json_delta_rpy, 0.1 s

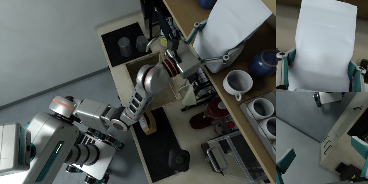R 441 -190 1484, 0 1 -100, 0 100 1, 144. L 656 659 1753, 59 78 20, 80 -61 0, 112. Camera 603 249 2186, -24 29 -93, 90 42 -10

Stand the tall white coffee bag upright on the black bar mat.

{"left": {"position": {"x": -3.3, "y": -3.9, "z": 6.0}, "grip": 0.76}}
